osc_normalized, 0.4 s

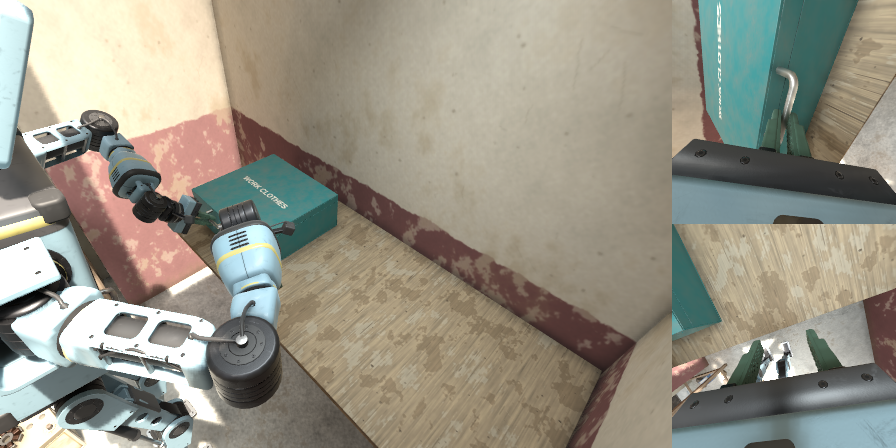R 393 -274 243, 20 -3 -98, -14 -99 0, 61. L 439 136 138, 74 -1 -67, -67 0 -74, 10. Base. Camera 99 -784 924, 53 52 -66, 71 -70 2

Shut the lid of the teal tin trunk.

[0.000, 0.000, 0.000, 0.000, 0.000, 0.000, -0.10, 0.003, -0.003, 0.015, 0.009, 0.001, -0.003, 0.61, 0.000, 0.000, 0.000]
